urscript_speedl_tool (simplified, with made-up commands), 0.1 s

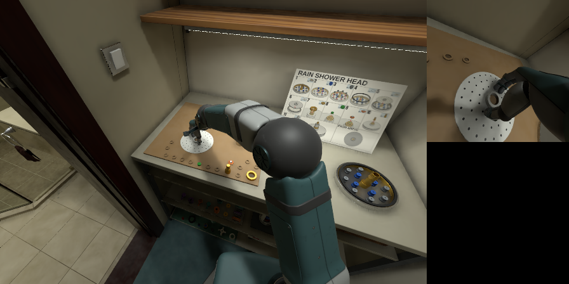R -80 555 566, 0 100 0, -41 0 91, 47, tips 15 16 124, 24 78 125, 6 78 125. Base. Camera 581, 0 72 70, 100 0 0

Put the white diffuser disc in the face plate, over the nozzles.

speedl(in_tool([0.000, 0.000, 0.000, 0.00, 0.00, 0.00]), a=5)
rq_move(158)
set_thumb([0.000, 0.000, 0.000])
set_index([0.000, 0.000, 0.000])
set_middle([0.000, 0.000, 0.000])
set_base([0.000, 0.000, 0.00])
